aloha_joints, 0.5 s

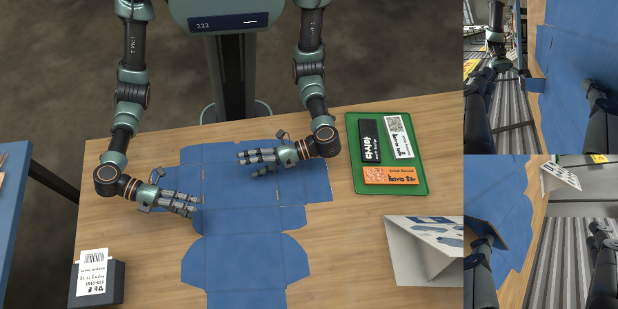R joints 25 15 77 86 -77 -73, 619 -131 129, 34 91 -23, 8 22 97, 126, tips 0 -77 145, 12 74 147, -12 74 147. L joints 7 4 98 74 -87 -73, 483 35 80, 13 -94 -30, -3 30 -95, 126, tips 0 69 147, 12 -74 147, -12 -74 147. Torso joints 661. Base. Camera 853 8 922, -44 -3 -90, 5 100 -5
[0.125, 0.062, 1.709, 1.299, -1.511, -1.282, 1.00, 0.000, 0.069, 0.147, 0.012, -0.074, 0.147, -0.012, -0.074, 0.147, 0.438, 0.256, 1.348, 1.505, -1.345, -1.281, 1.00, 0.000, -0.077, 0.145, 0.012, 0.074, 0.147, -0.012, 0.074, 0.147, 0.661, 0.000, 0.000, 0.000]

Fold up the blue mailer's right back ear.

[0.121, 0.062, 1.676, 1.294, -1.505, -1.309, 1.00, 0.000, 0.105, 0.125, 0.012, -0.074, 0.147, -0.012, -0.074, 0.147, 0.415, 0.093, 1.306, 1.388, -1.289, -1.344, 1.00, 0.000, -0.074, 0.146, 0.012, 0.074, 0.147, -0.012, 0.074, 0.147, 0.660, 0.000, 0.000, 0.001]
